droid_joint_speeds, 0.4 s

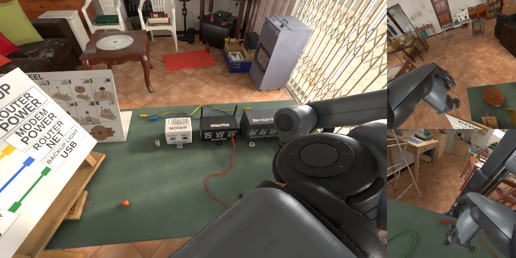R joints 60 140 -113 135 -76 76 41, 93 -394 115, -13 -20 -97, -73 68 -5, 7, tips 17 30 108, 25 63 109, 6 43 75, -13 40 67. L joints 116 108 -78 103 -99 111 -84, 459 402 498, 26 -13 -96, -18 -98 9, 30, tips 17 -23 123, 26 -70 124, 6 -70 124, -15 -70 121. Torso joints 663. Base. Head -35 50. Camera 113 -44 614, 53 -37 -77, -57 -82 0

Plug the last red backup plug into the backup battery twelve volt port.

[-0.08, -0.26, -0.28, 0.10, 0.13, -0.53, 0.68, 0.93, 0.000, 0.000, 0.000, 0.000, 0.000, 0.000, 0.000, 0.000, 0.000, 0.000, 0.000, 0.000, 0.00, -0.01, 0.00, 0.00, 0.00, 0.01, 0.00, 0.68, 0.000, 0.000, 0.000, 0.000, 0.000, 0.000, 0.000, 0.000, 0.000, 0.000, 0.000, 0.000, -0.002, 0.000, 0.000, 0.000, 0.00, 0.00]
